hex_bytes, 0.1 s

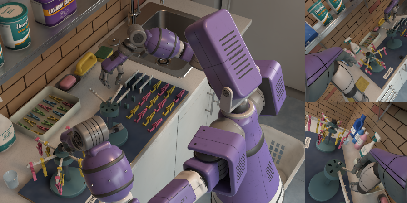R -151 1229 1427, -5 100 -6, -90 -7 -42, 20, tips 15 29 124, 24 65 126, 6 64 125, -10 40 66. L -196 1028 875, 0 100 0, 62 0 -78, 90, tips 15 6 124, 23 -99 125, 6 -99 125, -10 -40 66. Base. Camera 1477, 1 68 73, 100 -1 0

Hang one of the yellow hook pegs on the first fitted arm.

8067357F58067EB8E9C968008008008008008008008008008008008008008008008008008000F9800800800800800800800800800800800800800800800
